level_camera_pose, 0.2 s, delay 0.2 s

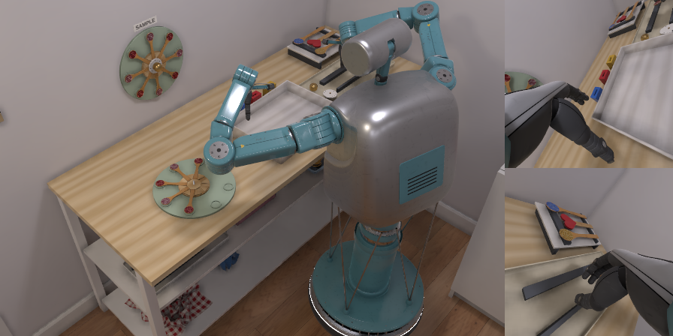R 354 1219 1932, 0 100 0, 26 0 97, 31, tips 15 24 124, 24 69 125, 6 70 125. L -52 1149 1537, 0 100 0, 25 0 -97, 96, tips 15 12 123, 21 -106 124, 4 -106 125. Base. Camera 2120, -1 68 73, 100 2 0
R589805733500600500526500597031t500500500i500500500m500500500 L487787634500600500525500403096t500500500i500500500m500500500 B500500500

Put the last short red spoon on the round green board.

R608810754501600500563499577031i500501500
